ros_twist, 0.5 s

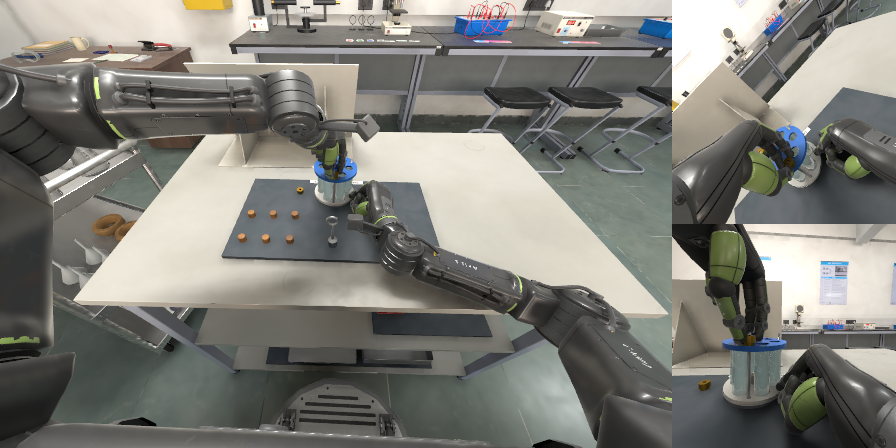R 548 -19 876, 62 54 -57, 78 -32 54, 0, tips 21 44 81, 17 51 125, 6 43 74, -10 41 66, -22 39 60. L 528 29 965, 9 -2 -100, -96 28 -9, 4, tips 14 -38 123, 26 -62 126, 5 -52 122, -10 -43 56, -22 -41 51. Base. Head 2 48. Camera 94 5 1274, 67 3 -74, 4 -100 0

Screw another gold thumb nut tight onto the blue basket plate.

right_twist: {linear: {x: 0.000, y: 0.000, z: 0.000}, angular: {x: 0.00, y: 0.00, z: 0.00}}
right_gripper: {position: 0.000}
right_thumb: {thumb_x: 0.000, thumb_y: 0.000, thumb_z: 0.000}
right_index: {index_x: 0.000, index_y: 0.000, index_z: 0.000}
right_middle: {middle_x: 0.000, middle_y: 0.000, middle_z: 0.000}
right_ring: {ring_x: 0.000, ring_y: 0.000, ring_z: 0.000}
right_little: {little_x: 0.000, little_y: 0.000, little_z: 0.000}
left_twist: {linear: {x: 0.000, y: 0.000, z: -0.001}, angular: {x: 0.00, y: 0.01, z: 0.00}}
left_gripper: {position: 0.009}
left_thumb: {thumb_x: -0.006, thumb_y: 0.058, thumb_z: 0.024}
left_index: {index_x: 0.010, index_y: -0.046, index_z: 0.017}
left_middle: {middle_x: 0.000, middle_y: -0.013, middle_z: 0.003}
left_ring: {ring_x: 0.000, ring_y: 0.000, ring_z: 0.000}
left_little: {little_x: 0.000, little_y: 0.000, little_z: 0.000}
cmd_vel: {linear: {x: 0.000, y: 0.000}, angular: {z: 0.000}}
head: {pan: 0.00, tilt: 0.00}
